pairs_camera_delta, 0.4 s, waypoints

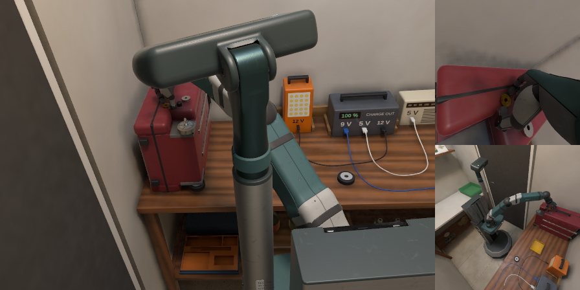R -167 -128 1255, 13 81 57, -56 -42 72, 21, tips 16 21 107, 17 70 107, 7 44 67. Base. Camera 1643, -10 -79 -61

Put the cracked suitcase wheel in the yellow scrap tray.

position x=-1 y=-9 z=-7 rotation rx=+0.8 ry=-0.3 rz=+0.2 grip=+5 thumb thumb_x=+0 thumb_y=-1 thumb_z=-1 index index_x=-1 index_y=+6 index_z=+0 middle middle_x=+0 middle_y=+0 middle_z=+7 | base forward=+0 left=+0 turn_left=+0.0
